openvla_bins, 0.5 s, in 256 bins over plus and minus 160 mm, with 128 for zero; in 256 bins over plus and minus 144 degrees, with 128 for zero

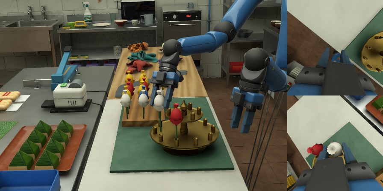R 61 32 1420, -23 96 -18, -85 -10 51, 47. L 313 102 1224, -18 96 22, -48 -28 83, 38. Base. Camera 738, -4 -94 -34

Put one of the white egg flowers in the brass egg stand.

128 132 130 127 128 128 112 128 128 128 128 128 128 102 128 128 128
